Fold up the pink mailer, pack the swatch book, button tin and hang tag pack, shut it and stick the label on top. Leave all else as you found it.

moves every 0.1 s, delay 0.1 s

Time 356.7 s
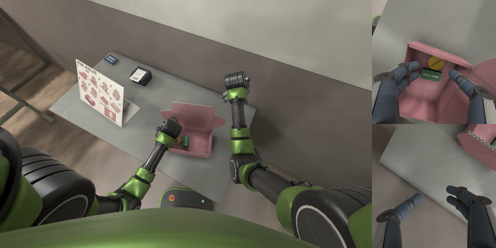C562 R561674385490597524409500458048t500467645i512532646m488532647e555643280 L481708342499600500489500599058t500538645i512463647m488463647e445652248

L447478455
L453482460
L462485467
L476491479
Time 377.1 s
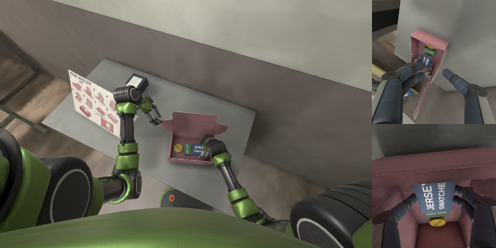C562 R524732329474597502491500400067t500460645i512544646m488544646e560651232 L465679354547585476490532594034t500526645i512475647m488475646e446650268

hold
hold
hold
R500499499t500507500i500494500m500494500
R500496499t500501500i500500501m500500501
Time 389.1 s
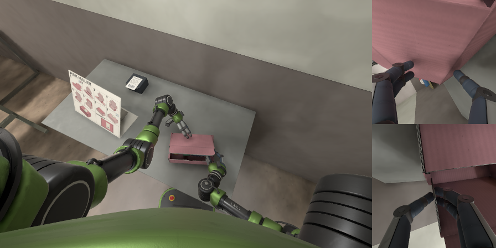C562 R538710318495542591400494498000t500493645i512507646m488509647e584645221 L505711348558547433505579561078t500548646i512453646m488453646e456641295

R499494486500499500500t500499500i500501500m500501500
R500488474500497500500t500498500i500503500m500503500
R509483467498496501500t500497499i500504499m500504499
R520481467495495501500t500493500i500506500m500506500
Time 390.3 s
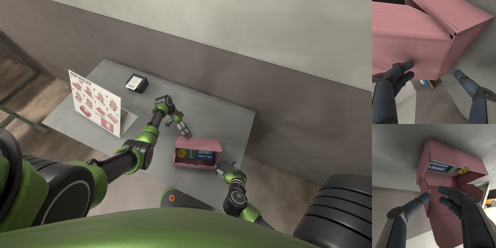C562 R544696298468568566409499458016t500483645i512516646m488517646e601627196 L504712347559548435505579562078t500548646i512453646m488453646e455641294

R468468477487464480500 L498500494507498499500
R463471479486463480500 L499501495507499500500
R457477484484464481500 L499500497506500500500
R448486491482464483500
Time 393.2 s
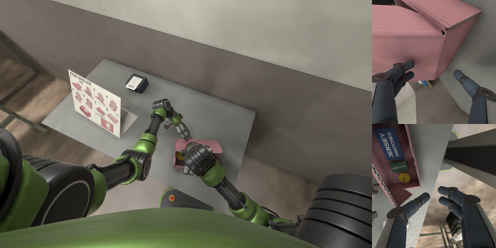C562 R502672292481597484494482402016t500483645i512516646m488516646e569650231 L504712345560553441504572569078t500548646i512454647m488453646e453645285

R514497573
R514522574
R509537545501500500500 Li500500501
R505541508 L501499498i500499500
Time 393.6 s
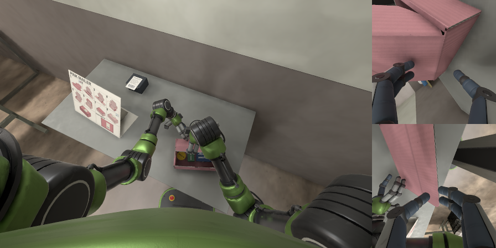C562 R507667314482597483495481402016t500483645i512516646m488516646e557652242 L504712345560553441504572569078t500548646i512454647m488453646e454645284

R500538479 L501499496i500500499
R499534467 L502499493i500501499
R498532465 L504499489
R499532468 L505499487500499500500i500499500
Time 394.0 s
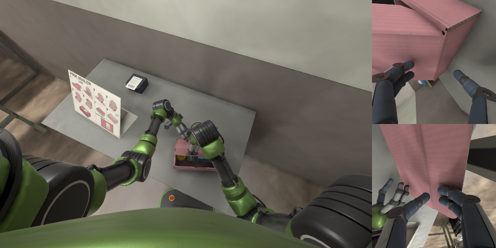C562 R508679313482597483495482402016t500483645i512516646m488516646e560651236 L504712344560553441504572569078t500548646i512454646m488453646e453646283

R499532472i500501501 L506500485
R499529477 L507499483
R499520484 L507500482
Ri500503501 L506499484
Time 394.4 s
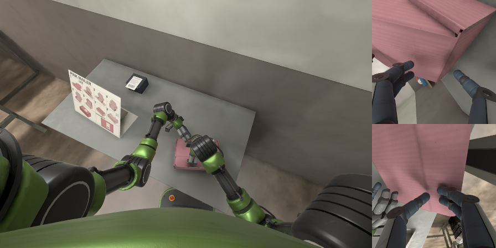C562 R507690304482597484495482402015t500483645i512514646m488516646e567650228 L506712340561553441504572569078t500548646i512453646m488453646e453647279

Ri500504502 L504499489
L502499494
Ri500504502
Ri500504501
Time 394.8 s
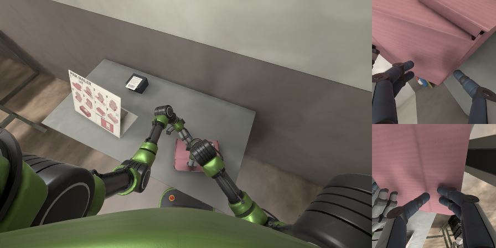C562 R507692302482597484495482402015t500483645i512515646m488516646e568650227 L507712337561554441504572569078t500548646i512453646m488453646e453648276

Ri500504501
hold
R500490498
R500473498
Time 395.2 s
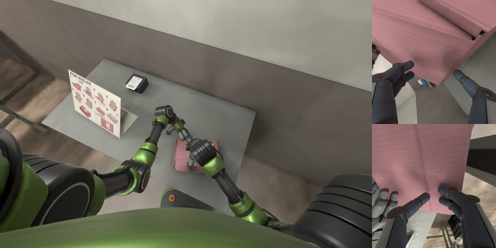C562 R507692302482597484495482402016t500483645i512516647m488516646e568650227 L507712336561553441504572569078t500548646i512453646m488453646e453648275

R499461491
R498458480
R498469465i500501500
R499485452i500498499
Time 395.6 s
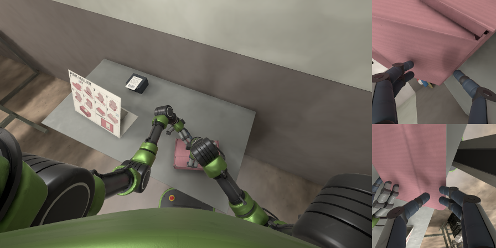C562 R507681299481597484494483402017t500483645i512519648m488516646e569650228 L507712336561553441504572569078t500548646i512453646m488453646e453648275

R498503448
R495520453
R494524466
R495518481i500499500 Li500501501
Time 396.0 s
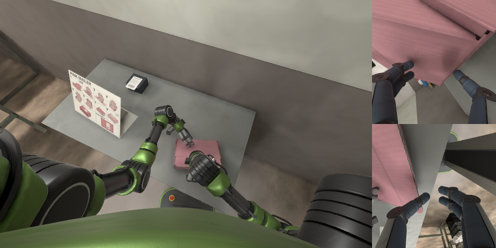C562 R506682284482597484494483402016t500483645i512517647m488516646e579647224 L507712337561553441504572569078t500548646i512453646m488453646e453648276

hold
hold
hold
R500500498
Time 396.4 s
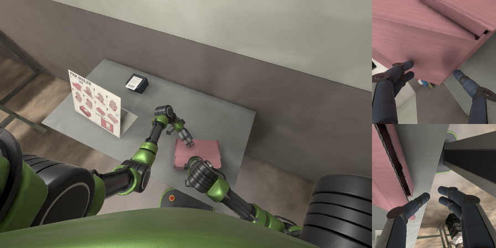C562 R505685280482597484494482402016t500483645i512516647m488516646e583646223 L507712336561553441504572569078t500548646i512452647m488453646e453648275

R500502499
R501510502502500500500 Li500502500
R502521504505499500500 L500500498501499500500
R502531502510499499500
R501537498515500499500
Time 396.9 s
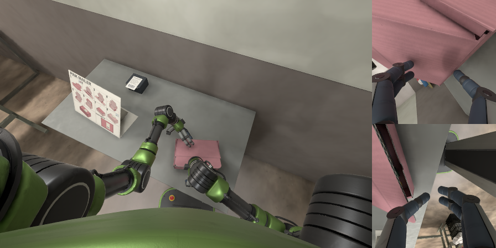C562 R505688281482597486495484401016t500483645i512516647m488516646e584646223 L507712336561553441504572569078t500548646i512452647m488453646e453648275

R500540497519500499500
R500542501521500499500t500496501 Lt500498500i500500499
R500542506520499499500t500493502
R500542511519499499500t500490503 Lt500494501i500499500
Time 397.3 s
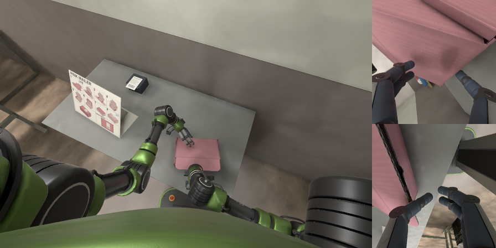C562 R505700282483598505495504400009t500490643i512516647m488516646e592643227 L507712338562554443503571571082t500553645i512454647m488453646e453649276

R501540517515500499500t500487504 Lt500491501
R501537521511500500500t500485504 Lt500488501
R501529523504500500500t500486504 L500503494t500488501
R500521523499500501500t500488503 Lt500493501i500502500m500502500
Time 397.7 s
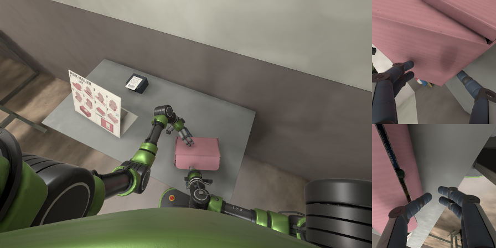C562 R506713286484596524495523403013t500486645i512516647m488516646e593644231 L507711338562555443503570571084t500554645i512452647m488453646e453649275

R498512519491500501500t500490502 Lt500492501i500507500m500505500
R497505515486500501500 Lt500494501
R496500511488500501500t500496501
Rt500498500
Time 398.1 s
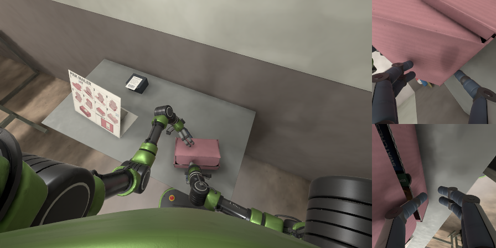C562 R505719292484597517495517402022t500477647i512516647m488516646e587645226 L507712337561554443503571570078t500550645i512452646m488457646e453649275

Rt500501500
Lt500496500i500504500
Rt500501500 Lt500498500i500503500m500499500
Rt500501499 Lt500499500i500502500m500498500
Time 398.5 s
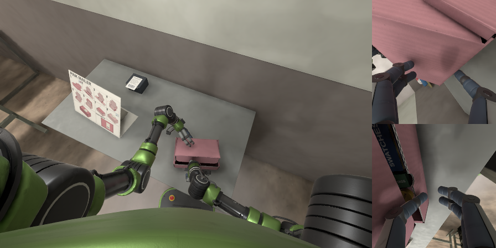C562 R505719293483598512495511401020t500479647i512516647m488516646e585646225 L507712337561554442503571570077t500550646i512453646m488458646e453649275

R497501500497500500500t500502499 L500501497501501499500i500501500
R496505499494501500500t500502499 L500502500505501499500t500499500i500499500m500497500
R496507497492501500500 L500503500509501499500i500498500m500495500
R497507495491501500500 L500503499511501499500t500499500i500498500m500495500
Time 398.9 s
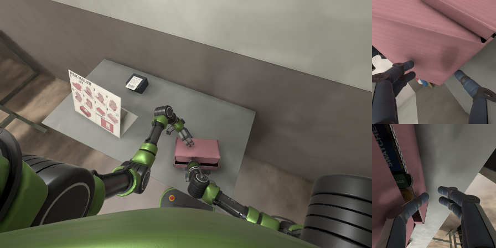C562 R505720293483598509494509401017t500482646i512516647m488516646e584646225 L507712337561555444504569572079t500550645i512453646m488455646e452649275

R498506494492500500500t500501500 L500503497511501499500t500501500
R499506495 L500503495511500499500t500501500
R499506495 L500503495511500500500i500499501
R498504494t500499500 L499504494512500500500
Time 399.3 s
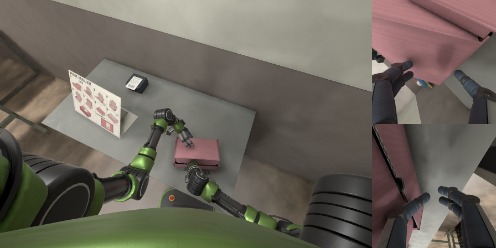C562 R504722291483599502494501400015t500484645i512516647m488516646e582647225 L507713337561561450505560580082t500550645i512451646m488451646e452650270

R502498488t500498500 L500505493513500499500i500500501
R510490478 L500506492514500499500
R516478479497504506500t500498500 L500505493515500499500
R518465492493511516500 L500505494516500499500
